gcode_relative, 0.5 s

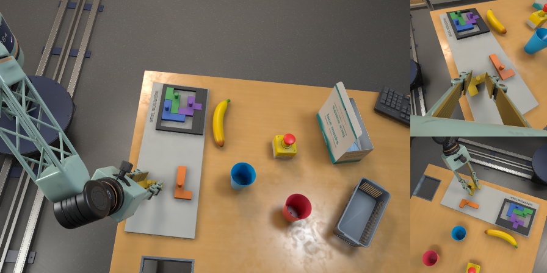R 780 -564 51, 29 48 -82, 85 -52 0, 44. Camera 892 -927 1057, 4 47 -88, 100 6 8

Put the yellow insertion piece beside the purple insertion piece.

G91 G1 X-0.5 Y0.3 Z-0.5 A0.1 B0.0 C0.1 S4.7
